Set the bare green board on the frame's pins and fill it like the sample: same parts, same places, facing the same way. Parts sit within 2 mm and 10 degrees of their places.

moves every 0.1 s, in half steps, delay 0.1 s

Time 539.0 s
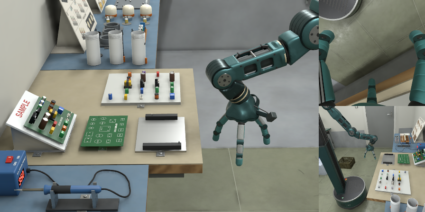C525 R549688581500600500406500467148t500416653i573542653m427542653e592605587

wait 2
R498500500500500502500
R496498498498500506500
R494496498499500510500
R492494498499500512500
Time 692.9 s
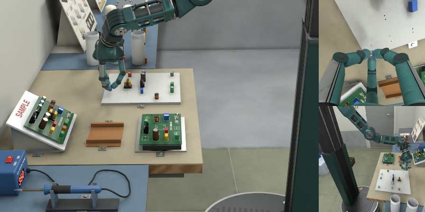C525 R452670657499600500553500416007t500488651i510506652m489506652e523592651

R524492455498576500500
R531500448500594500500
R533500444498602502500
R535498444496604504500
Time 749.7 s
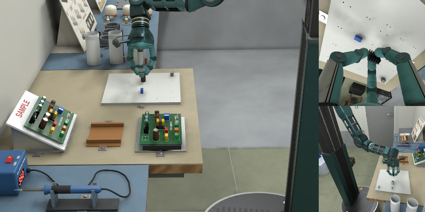C525 R477668677500600500502500600015t500484652i513508653m486508654e538599671

R503494402500502500500
R506500384
R505500376
R505500374
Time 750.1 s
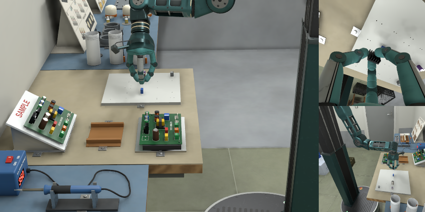C525 R478667654500600501503499600015t500484652i513508653m486508654e543602662

R505500376
R505500376498502500500
R505500374
R505500376
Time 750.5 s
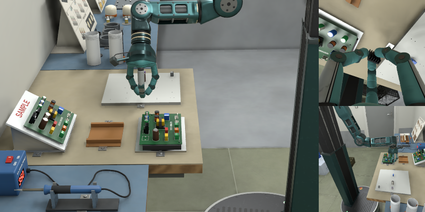C525 R479667627500600501504499600015t500484652i513508653m486508654e544602654

R503500376
R503500374
R503500376
R504502386498502500500
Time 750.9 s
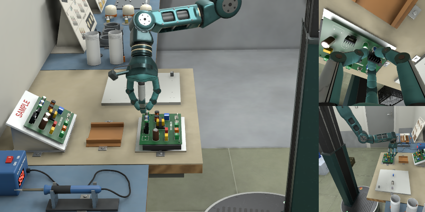C525 R480668600500600501504499600015t500484652i513508653m486508654e540599644

R503506402
R502514430
R502522460
R501530484
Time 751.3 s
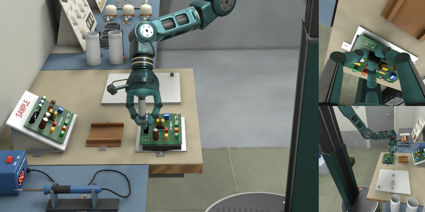C525 R481671584501600501505499600015t500484652i513508653m486508654e535595635

R500532496
R500522500
R500508502
hold
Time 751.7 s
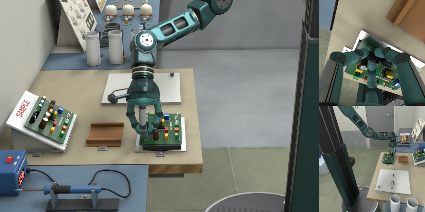C525 R481675583500600500505500600015t500484652i513508653m486508654e533594634

hold
R500504502498500502500
R502508502496500504500
R502508502496500502500
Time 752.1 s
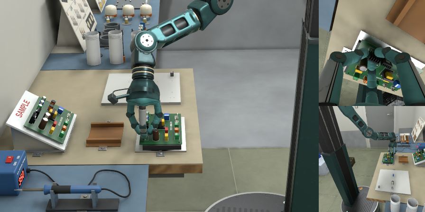C525 R481676583499600499505501600015t500484652i513508653m486508654e534594635

R502506500
R500506500
hold
R498502500
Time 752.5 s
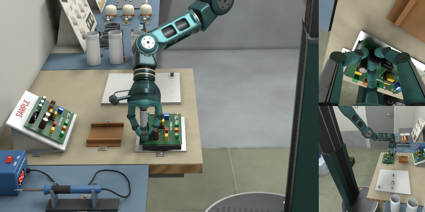C525 R481677583499600498505502600015t500484652i513508653m486508654e534594635

hold
hold
hold
R500502500i499500499m501500499
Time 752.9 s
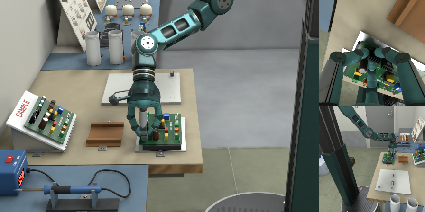C525 R481677583499600498505502600015t500484652i513508653m486508654e534594635

R500506500i499500500m501500500
Rt500499500i501500500m499500500
Rt500498500i501501500m499501500
Rt500497500i502501500m498501500
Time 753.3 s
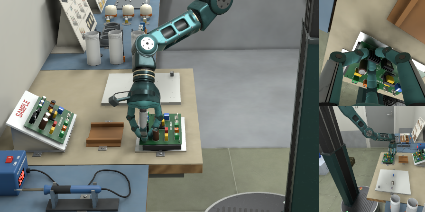C525 R481678583499600498505502600017t500483652i515508654m485508654e533594635

Rt500496500i502501500m497502500
Rt500495500i505503499m493504499
R502496500t500497500m493504499
R502480500502500498500i503502499m496502499
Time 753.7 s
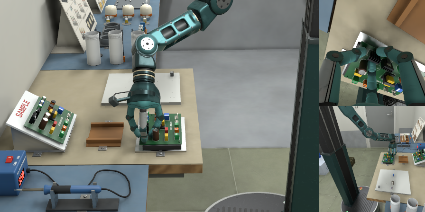C525 R481678583499600498505502600028t500478652i519511653m480511653e533594635

R500464502504500498500m499500500
R499458510m501499500
R499462522502498500500
R499474552502496500500
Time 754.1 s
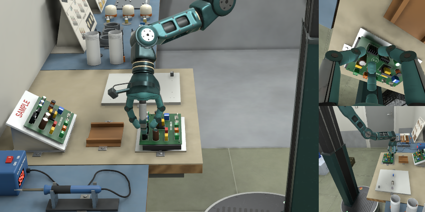C525 R481670586500600500504500600029t500478652i520511652m480512652e536596637

R496488584500492500500
R496496612500488498500
R495500626500488500500
R495502630502488500500
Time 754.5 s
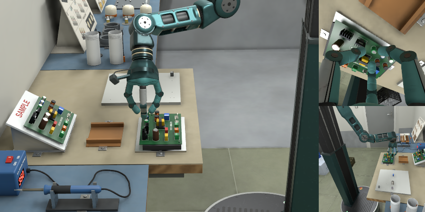C525 R480668608500600499497501600029t500478652i520511652m480512652e541600648

R497502630502488500500
R495502630502486500500
R495502632502486498500
R495502632502488498500
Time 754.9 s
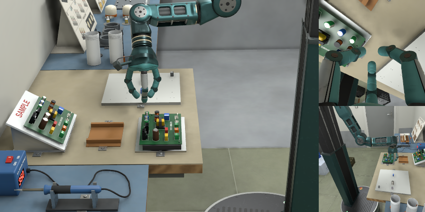C525 R479669636500600499487501599029t500478652i520511652m480512652e542602657

R495502632502488500500
R493502631502486500500
R493500631502486500500
R493500633502488500500
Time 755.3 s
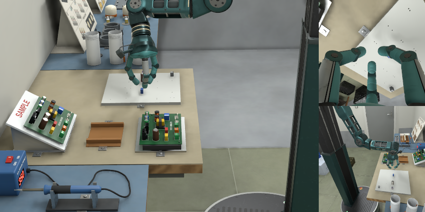C525 R478669664499600499478501598029t500478652i520511652m480512652e538600666

R495502632502488498500
R495504622502488498500
R496504606502490500500
R498510574502492500500
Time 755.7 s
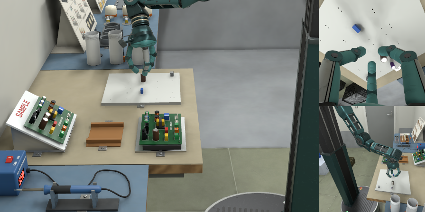C525 R478670690500600499470501595029t500478652i520511652m480512652e529593679

R498516542
R499512516502498500500
R498504504
hold
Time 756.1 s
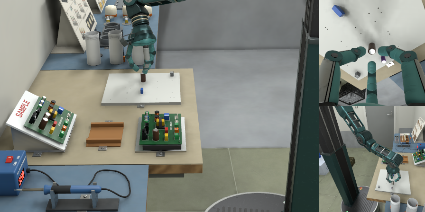C525 R477672696500600500468500595029t500478652i520511652m480512652e525589683

hold
R500512500
R500524500
R498526500
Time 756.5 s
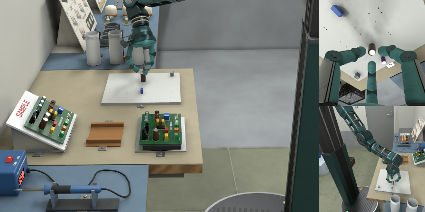C525 R477674696500600500468500595029t500478652i520511652m480512652e524588684

R498524498
hold
R500504500
hold
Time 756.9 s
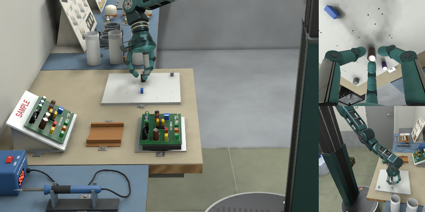C525 R477678695500600500468500595029t500478652i520511652m480512652e521585686

hold
Rt500502500i498499500m502499500
Rt500504500i496498500m504498500
Rm504498500
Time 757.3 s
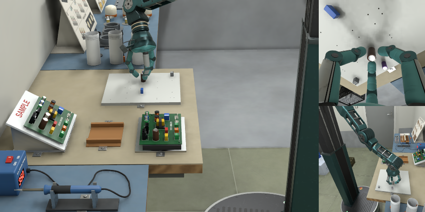C525 R477678696500600500468500595025t500480652i518511652m482511652e521585686

Rt500504500i496498500m504498500
Rt500504500i496498500m504498500
Rt500504500i496498500m504498500
Rt500504500i496498500m504497500
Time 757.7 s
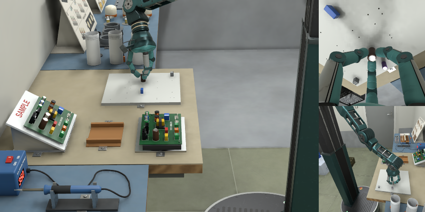C525 R477678695500600500468500595016t500484652i514508653m486508653e521585686

Rt500501500i499499499m502499499
Rt500504497i494496496m507496496
Rt500508495i489494493m512493493
Rt500510495i487492493m514492492
R500502500
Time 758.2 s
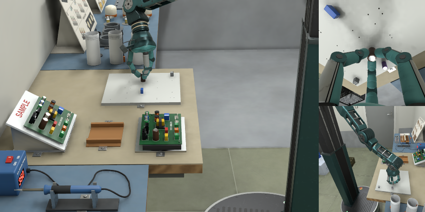C525 R477678695500600500468500595013t500485651i513507652m487508652e521585686

R500504500
hold
hold
R500488500500502502500
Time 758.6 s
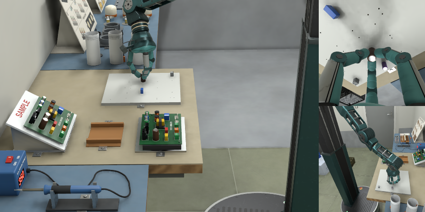C525 R477678695500600500468500595013t500485651i512507652m487507652e520584686

R500472500502502506500
R502460500507500514500
R504456498509498522500
R505460490509494526500
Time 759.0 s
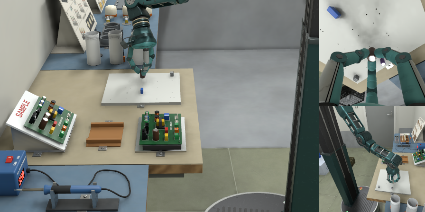C525 R477672696493600503468495595013t500485652i512507652m487507652e533595679

R507470482511486527500
R506482468513474525500
R505492452515460521500
R509498435519446517500
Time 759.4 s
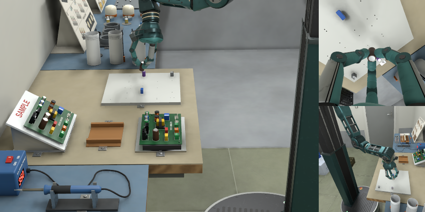C525 R478666691473596509458480588013t500485652i512507652m487507652e546602671

R510500421521436513500
R511500413521430511500
R511500411520426507500
R511500411520426505500
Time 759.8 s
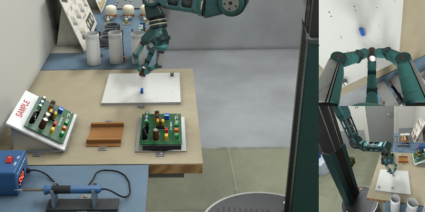C525 R480666674460591507425463555013t500485652i512507652m487507652e554605662

R509500411520426503500
R511502411520428503500
R509500413520428503500
R509500413520428501500
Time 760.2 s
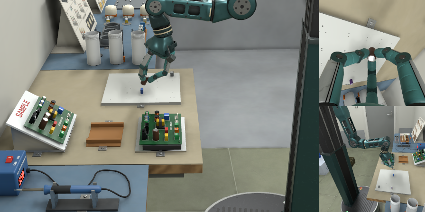C525 R482666654456590498410456502013t500485652i512507652m487507652e557605658

R509500411520428501500
R509500411520428501500
R509500411520426501500
R509500411522426499500
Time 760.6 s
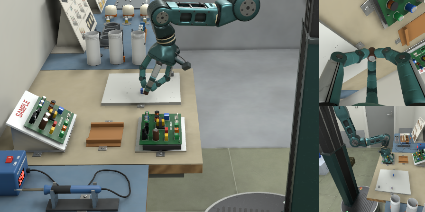C525 R484666635459591489424460448013t500485652i512507652m487507652e556605653

R507500411522428497500
R507500411522428493500i489492494m512492493
R507498411524426491500i489492494m512492493
R507498413525428485500i489492494m512491493
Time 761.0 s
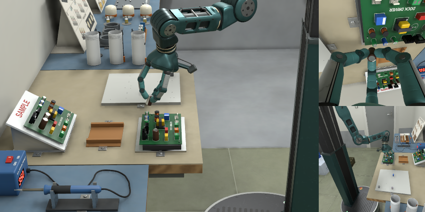C525 R486666616470594485463474411013t500485652i512507652m487507652e550603644

R506498418527432477500i489492494m512491493
R504500422527436473500i489492494m512491493
R504500428523440473500i489492493m512491492
R505506442517450481500i489492493m512491492
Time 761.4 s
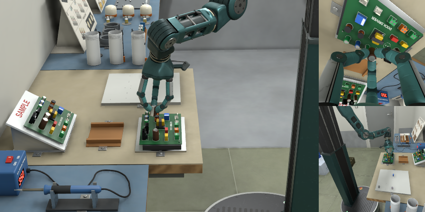C525 R488666598492600494509495401013t500485652i513507652m487507652e539594627

R506516460509464489500i489492494m512491493
R505526478504478496500i489492494m512491493
R502530492i489492494m512491493
R500524498i489492493m512491493
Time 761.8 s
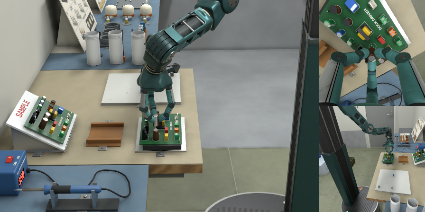C525 R489670591501600501532500405013t500485652i512507652m487507652e535588619

Ri489492493m512491493
Ri489492494m512491493
R500500500i489492494m512491493
Ri489492494m512491493
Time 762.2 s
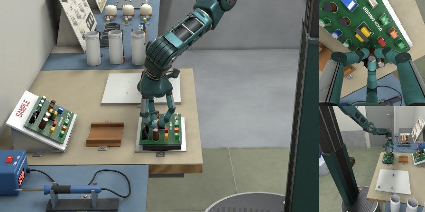C525 R489672591500600500532500405013t500485652i512507652m487507652e535587619

Ri489492494m512491493
R500502500i489492494m512491493
R500506500i489492493m512491493
R500506500i489492493m512491493
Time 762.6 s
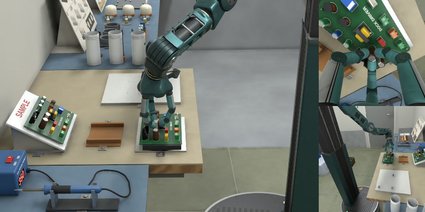C525 R489673591500600500532500405013t500485652i512507652m487507652e534587618

R500506500i489492493m512491493
R500506500i489492494m512491493
R500506500i489492494m512491493
R500504500i489492494m512491493
